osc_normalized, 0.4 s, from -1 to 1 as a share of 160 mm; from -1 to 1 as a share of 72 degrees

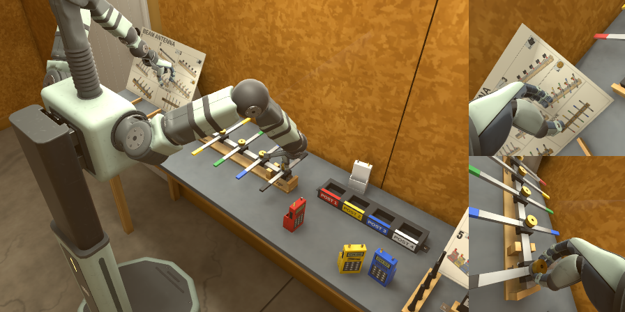R 497 -359 91, 1 0 -100, 76 66 1, 19, tips 11 22 105, 21 54 106, 5 53 105, -8 36 48. L 514 278 167, -1 0 -100, -100 -1 1, 37, tips 13 -14 104, 20 -64 106, 5 -64 105, -9 -34 56. Base. Camera -380 -960 1031, 55 53 -65, 68 -73 -2

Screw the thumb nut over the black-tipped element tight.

[-0.007, -0.009, -0.004, 0.009, 0.003, -0.667, 0.88, -0.006, -0.013, 0.001, 0.005, 0.014, 0.007, 0.000, 0.010, 0.001, 0.000, -0.002, 0.012, 0.000, 0.000, 0.000, 0.000, 0.000, 0.000, 0.10, 0.000, 0.000, 0.000, 0.000, 0.000, 0.000, 0.000, 0.000, 0.000, 0.000, 0.000, 0.000, 0.000, 0.000, 0.000]
